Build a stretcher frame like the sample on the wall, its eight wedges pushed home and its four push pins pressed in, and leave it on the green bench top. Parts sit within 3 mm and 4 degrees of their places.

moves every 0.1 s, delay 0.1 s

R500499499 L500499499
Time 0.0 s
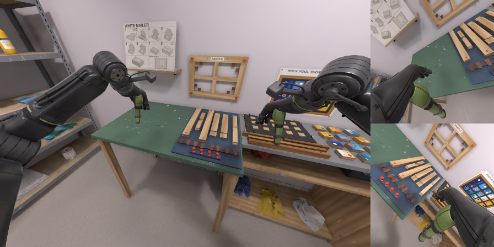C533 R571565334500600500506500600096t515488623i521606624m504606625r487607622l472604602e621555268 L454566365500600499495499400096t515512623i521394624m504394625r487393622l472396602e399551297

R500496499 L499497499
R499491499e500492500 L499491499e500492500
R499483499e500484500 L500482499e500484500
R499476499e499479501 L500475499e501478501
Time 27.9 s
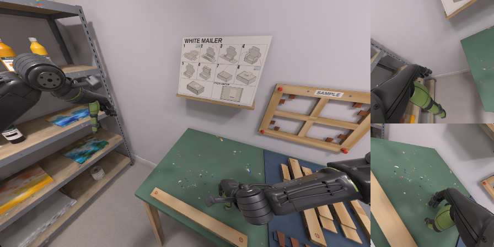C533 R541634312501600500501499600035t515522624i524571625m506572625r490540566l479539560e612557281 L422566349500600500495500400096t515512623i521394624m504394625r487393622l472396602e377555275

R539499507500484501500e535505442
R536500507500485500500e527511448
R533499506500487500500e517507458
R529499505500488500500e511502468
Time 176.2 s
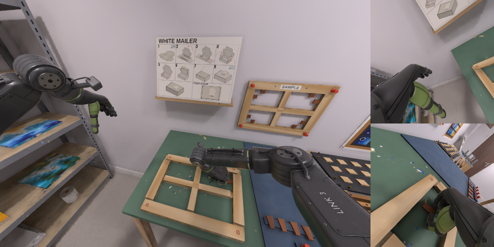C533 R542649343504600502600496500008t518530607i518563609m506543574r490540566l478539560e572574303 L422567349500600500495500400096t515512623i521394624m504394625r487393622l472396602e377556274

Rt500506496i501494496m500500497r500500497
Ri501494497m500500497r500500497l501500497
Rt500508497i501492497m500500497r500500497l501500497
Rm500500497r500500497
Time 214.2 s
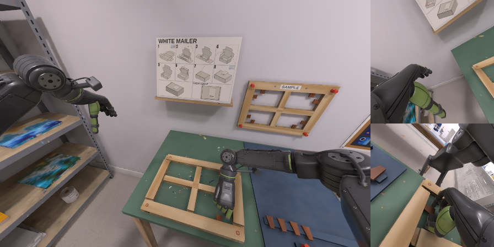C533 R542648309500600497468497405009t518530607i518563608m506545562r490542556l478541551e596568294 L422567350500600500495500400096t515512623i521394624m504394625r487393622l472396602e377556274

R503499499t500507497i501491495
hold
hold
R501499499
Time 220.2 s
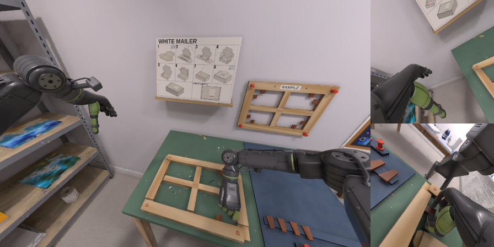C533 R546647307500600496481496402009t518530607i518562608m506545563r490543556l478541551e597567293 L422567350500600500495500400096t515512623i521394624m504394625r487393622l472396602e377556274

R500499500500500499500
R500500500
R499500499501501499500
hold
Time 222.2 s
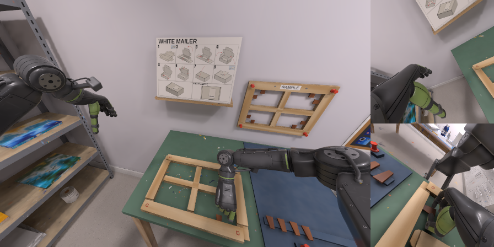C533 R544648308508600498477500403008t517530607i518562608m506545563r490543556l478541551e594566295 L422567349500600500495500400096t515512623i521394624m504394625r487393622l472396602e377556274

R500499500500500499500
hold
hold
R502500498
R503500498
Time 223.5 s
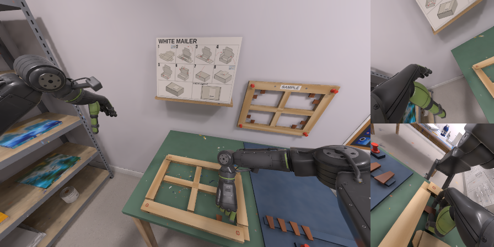C533 R545648308509600497477500403008t517530607i518562608m506545563r490543556l478541551e594566295 L422567350500600500495500400096t515512623i521394624m504394625r487393622l472396602e377556274

R503499498
hold
hold
hold
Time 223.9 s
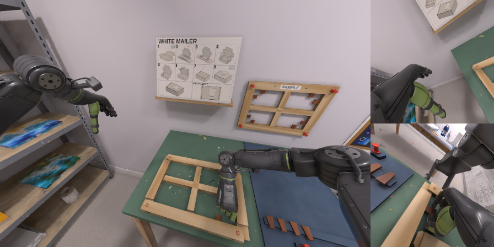C533 R546648307509600497477500403008t517530607i518562608m506545563r490543556l478541551e595566295 L422567350500600500495500400096t515512623i521394624m504394625r487393622l472396602e377556274

hold
hold
R503499499501502500500
R506499499
R507499499
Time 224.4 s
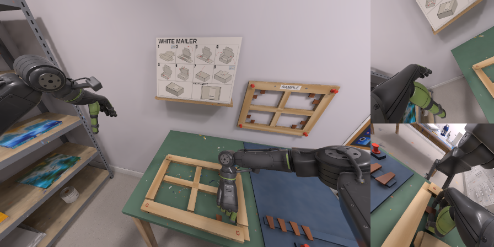C533 R546648307509600498476500403008t517530607i518562608m506545563r490543556l478541551e595566295 L422567349500600500495500400096t515512623i521394624m504394625r487393622l472396602e377556274

R506499498500501500500
hold
hold
R501499499
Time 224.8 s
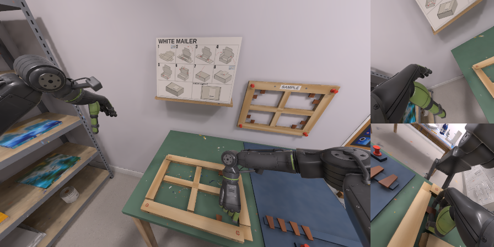C533 R548648307509600498475500403008t517530607i518562608m506545563r490543556l478541551e597565294 L422567350500600500495500400096t515512623i521394624m504394625r487393622l472396602e377556274

hold
hold
R503499498500498500500t500506496i501493496
R504499498500496501500t500506497
R503499498t500505497i501494497
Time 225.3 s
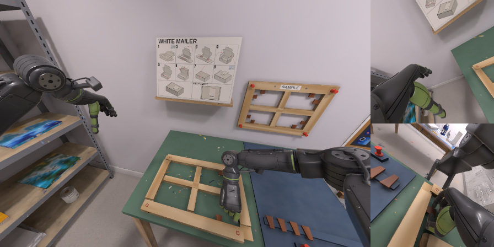C533 R549648307509600498477500403008t517530607i518562608m506545563r490543556l478541551e597565293 L422567350500600500495500400096t515512623i521394624m504394625r487393622l472396602e377556274

R502499498500499500500
R501499499
Rt500504497
hold
Ri501495497
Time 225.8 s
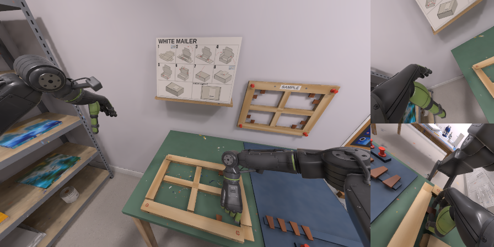C533 R549648307509600498478500402008t517530607i518562608m506545563r490543556l478541551e597565293 L422567350500600500495500400096t515512623i521394624m504394625r487393622l472396602e377556274

hold
hold
R503500498500499500500t500504498
R505500498
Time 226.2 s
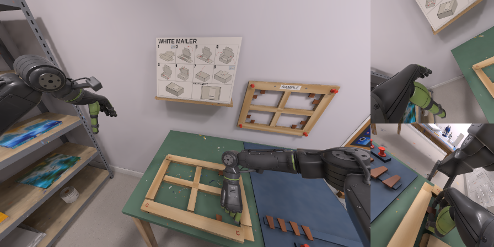C533 R549648307509600498478500402008t517530607i518562608m506545563r490543556l478541551e597565293 L422567350500600500495500400096t515512623i521394624m504394625r487393622l472396602e377556274

R504500498500499500500
hold
hold
hold
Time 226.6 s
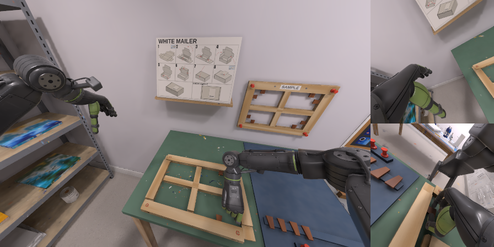C533 R550648306509600498480500402008t517530607i518562608m506545563r490543556l478541551e598565293 L422567350500600500495500400096t515512623i521394624m504394625r487393622l472396602e377556275

hold
R503499499500499500500
R505498499500498500500
R504498499
hold
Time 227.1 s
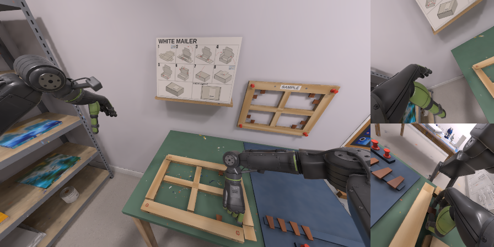C533 R551648306509600498481500402008t517530607i518562608m506545563r490543556l478541551e598565293 L422567350500600500495500400096t515512623i521394624m504394625r487393622l472396602e377556274

hold
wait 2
Rt500502499i500497499
Rt499500500i500499500
Rt500498500i500502500
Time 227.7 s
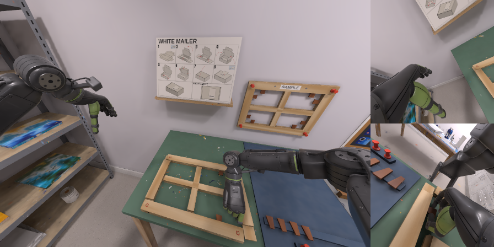C533 R552648306509600498481500402008t517530607i518562608m506545563r490543556l478541551e598565293 L422567350500600500495500400096t515512623i521394624m504394625r487393622l472396602e377556274

Rt500497500i500503500
hold
Rt500499500m500499505r500500503l500499501
Rm500498507r500498506l500498505
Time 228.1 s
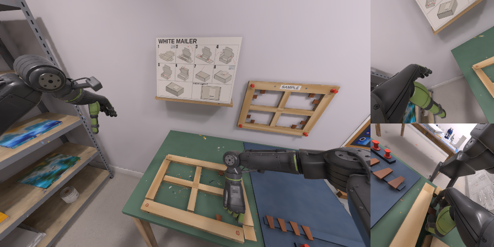C533 R552648306509600498481500402012t517528607i518565608m506545563r490543556l478541551e598565293 L422567350500600500495500400096t515512623i521394624m504394625r487393622l472396602e377556274

Rm500498508r500499504l500499504
R501496499m500500506r500498505l501499506
R501490499t501501499r500498503e502492499
R501487499m500501502r500498503l501499504e502490499
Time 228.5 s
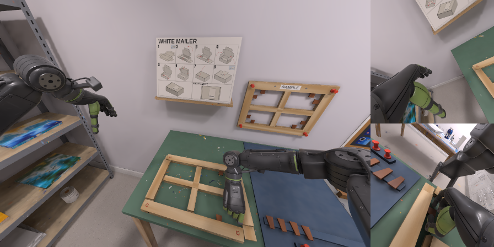C533 R552648306509600498482500402011t517528607i518565608m506543572r490542562l478540555e598565293 L422567350500600500495500400096t515512623i521394624m504394625r487393622l472396602e377556274

R501487499r500500502l500500502
R500490499m500500501r500500502
hold
hold
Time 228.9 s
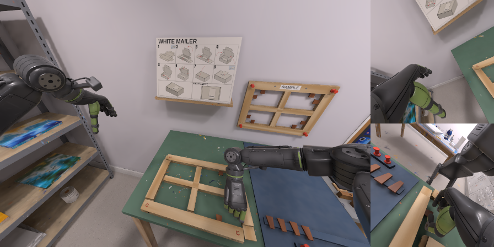C533 R552643306509600498482500402011t518528606i518565608m506544574r490540565l479539559e599562292 L422567350500600500495500400096t515512623i521394624m504394625r487393622l472396602e377556275

R501499499
hold
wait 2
R501495499
R501490499
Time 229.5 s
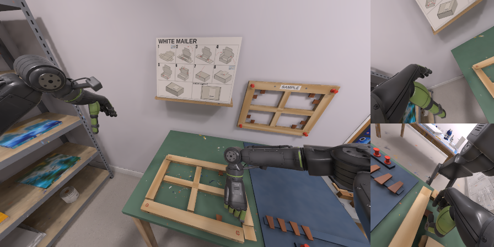C533 R552642306509600498481500402011t518528606i518565608m506544574r490540566l478539559e599561292 L422567350500600500495500400096t515512623i521394624m504394625r487393622l472396602e377556274

R501488499
R501490499
hold
hold
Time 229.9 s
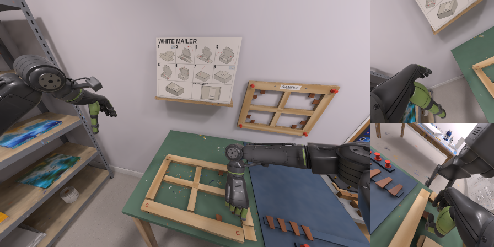C533 R552638306509600498481500402011t518528606i518565608m506544574r490540566l478539559e600560291 L422567350500600500495500400096t515512623i521394624m504394625r487393622l472396602e377556275

R500499499
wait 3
Rt503502501i499504502m500500501
Rt525514502i498520509m499499515r500500505l500500501
Rt542532495i501546508m497529546r498509535l500500516
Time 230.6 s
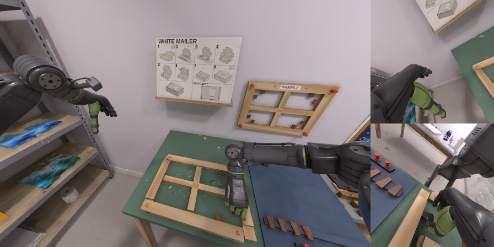C533 R552638306509600498481500402011t520529607i517567609m506544575r490540566l478539559e600559291 L422567350500600500495500400096t515512623i521394624m504394625r487393622l472396602e377556274

Rt544548482i504562495m497581544r494551554l493522541
Rt522556470i509552484m499602514r492596531l481565536
Rt499547470i508528485m501577486r494589501l479577512
Rt488529479i506510492m501534482r498556478l487558488
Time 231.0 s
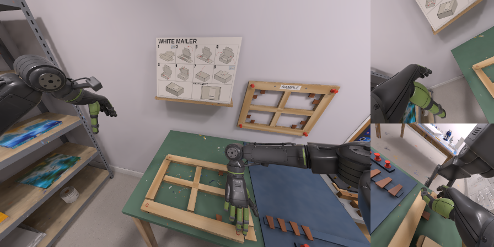C533 R552638306509600498481500402033t570584587i522634606m503631619r483609620l467579605e600559291 L422567350500600500495500400096t515512623i521394624m504394625r487393622l472396602e377556274

Rt494510492i501499502m500507494l497523487
Rt497494505i494477517m499479513r501498502
Rt494478513i491445526m499430515r503452520l502484510
Rt482464513i493423519m501404482r506409500l511441509
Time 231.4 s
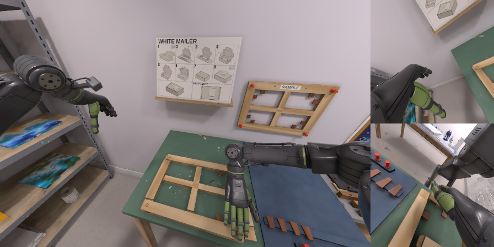C533 R552638306509600498481500402017t559598578i522625613m504635617r483637605l459618590e600559291 L422567350500600500495500400096t515512623i521394624m504394625r487393622l472396602e377556274

Rt470456503i498431505m503423455r507411462l517424480
Rt470462495i501461497m502465454r505448450l514442462
Rt481479493l509479462
Rt490489498i500496499m500499492l504498483
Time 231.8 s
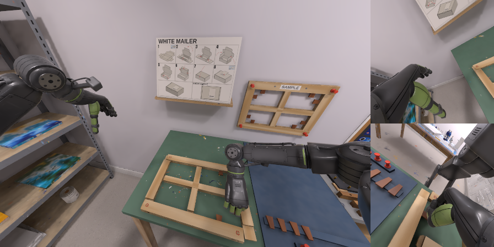C533 R552638306509600498481500402000t529550585i517550625m506544579r490540575l476539571e600559291 L422567350500600500495500400096t515512623i521394624m504394625r487393622l472396602e377556274

Rt496498498i500498500r500500494l501500493
R502495500t498498498m500500499r500501495
R505488501501501501500t499499498i500499500
R514487504501505502500t499499499
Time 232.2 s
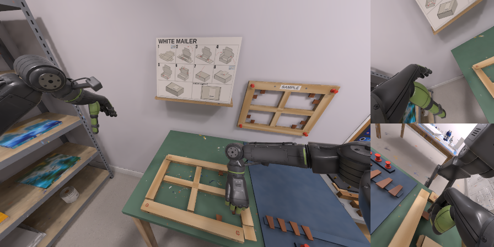C533 R552637306509600498481500402000t522545581i517548625m506544574r490540567l477538560e601559291 L422567350500600500495500400096t515512623i521394624m504394625r487393622l472396602e377556274

R528492509502510504500e521496483
R536499513503512505500e524499479
R536502513503513505500e521501480
R527507509502510504500
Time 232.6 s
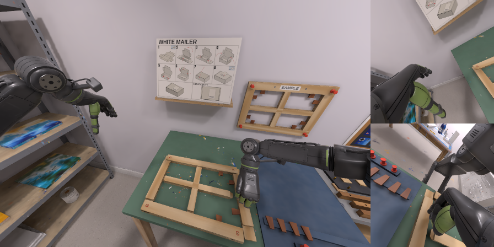C533 R563635311503600501467502406000t521544580i517547624m506544574r490540566l477538559e609558284 L422567350500600500495500400096t515512623i521394624m504394625r487393622l472396602e377556274

R513511504
R504511501
R500505500
hold
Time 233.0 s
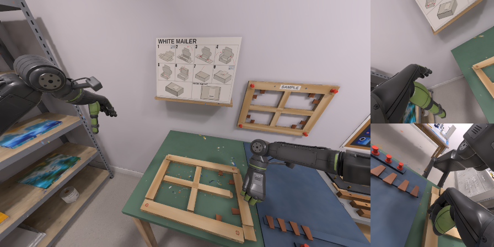C533 R569639313500600502461502408000t521544580i517547624m506544574r490540566l477538559e612560281 L422567350500600500495500400096t515512623i521394624m504394625r487393622l472396602e377556275

hold
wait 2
R500499499500501500500
hold
hold
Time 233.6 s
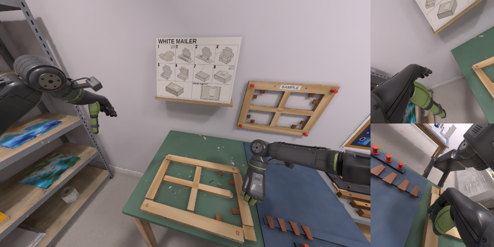C533 R569639313500600502461502408000t521544580i517547624m506544574r490540566l477538559e612560281 L422567350500600500495500400096t515512623i521394624m504394625r487393622l472396602e377556275

R500507499
R501514499
R501513499500501499500
R500509499
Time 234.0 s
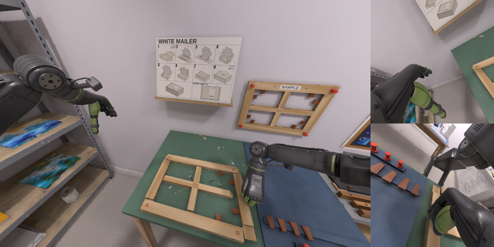C533 R569642313500600502460502408000t521544580i517547624m506544574r490540566l477538559e612562282 L422567350500600500495500400096t515512623i521394624m504394625r487393622l472396602e377556275

R496504500
R493500500
R492499500
R492499500
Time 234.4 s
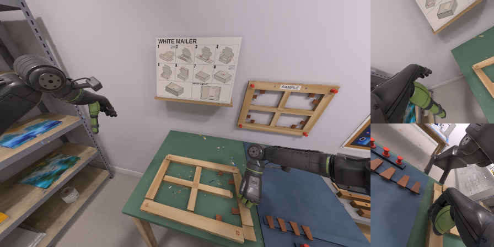C533 R567644313501600502460502408000t521544580i517547624m506544574r490540566l477538559e610563283 L422567350500600500495500400096t515512623i521394624m504394625r487393622l472396602e377556275

R492499500
R492499501e494498506
R492499501
R493498500
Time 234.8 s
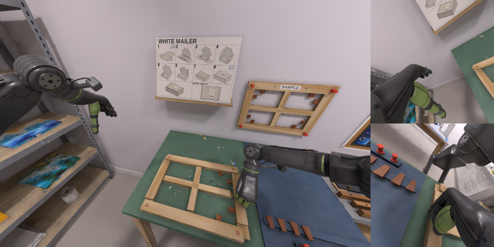C533 R564644314501600502460502408000t521544580i517547624m506544574r490540566l477538559e608563285 L422567350500600500495500400096t515512623i521394624m504394625r487393622l472396602e377556275

R496494499
R499489499
R500482499
R500479499
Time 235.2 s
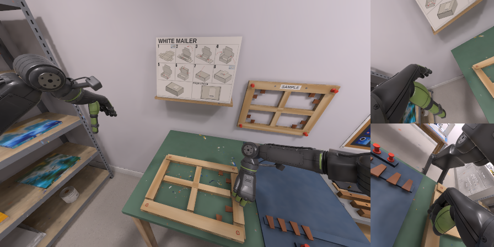C533 R562642314501600502460502409000t521544580i517547624m506544574r490540566l477538559e608562285 L422567350500600500495500400096t515512623i521394624m504394625r487393622l472396602e377556275

R501480499
R501483499e502491498
R501490499e499493501
hold
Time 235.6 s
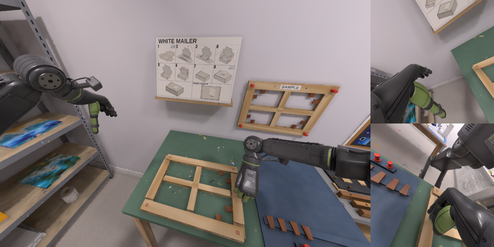C533 R562634314501600502460502409000t521544580i517547624m506544574r490540566l477538559e609559284 L422567350500600500495500400096t515512623i521394624m504394625r487393622l472396602e377556274

R500500499
hold
hold
hold
hold
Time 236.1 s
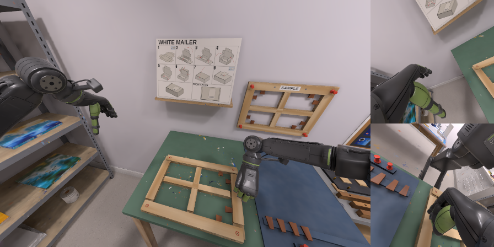C533 R562634314501600502460502409000t521544580i517547624m506544574r490540566l477538559e609558284 L422568350500600500495500400096t515512623i521394624m504394625r487393622l472396602e377556274

Rt500500507i499510502
Rt498493528i497528505
Rt496469542i497546502l501500500
Rt495446534i499550497
Rt496456517i500535495l501501500
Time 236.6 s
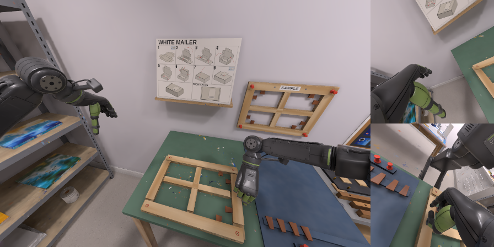C533 R562634314501600502460502409018t518529616i515579629m506544574r490540566l478538559e609558284 L422568350500600500495500400096t515512623i521394624m504394625r487393622l472396602e377556274

Rt498472501
Rt499489498
hold
hold
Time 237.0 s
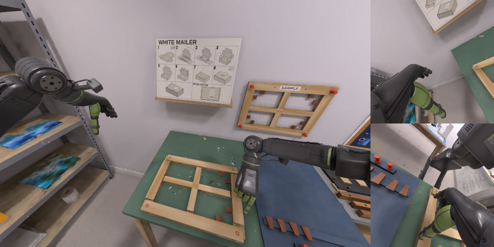C533 R562634314501600502460502409070t515490624i515605624m506544574r490540566l478539559e609558284 L422568350500600500495500400096t515512623i521394624m504394625r487393622l472396602e377556274

R508499495500506500500t500509501i500494502
R517500491500513500500t500516501i500489502
R526500487500521501500t500515498i500488501
R532500484500527501500t500512492i500489497
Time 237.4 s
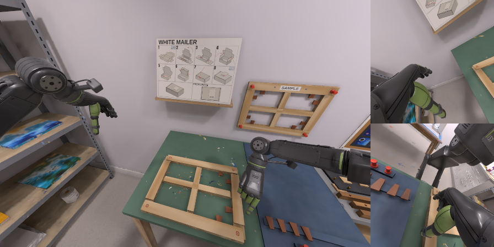C533 R566634312501600502448502415055t515500624i515597626m506544574r490540566l478539559e613559280 L422568349500600500495500400096t515512623i521394624m504394625r487393622l472396602e377556274

R536500482500529500500t501512484i500490491
R536501482500530500500t501510485i501487482
R536501482500530500500t501512490i501489485
R536500482500530500500t501511496i501490491
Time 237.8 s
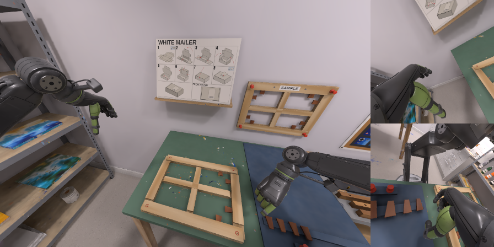C533 R581635304501600501416501446032t516515609i516580612m506544574r490540566l478539559e626560260 L422568350500600500495500400096t515512623i521394624m504394625r487393622l472396602e377556274

R536500483500530500500i501490498
R536500482500531500500t500503499i500495500
R536500482500531500500i501495500
R535501482500529500500t500499500e503507451
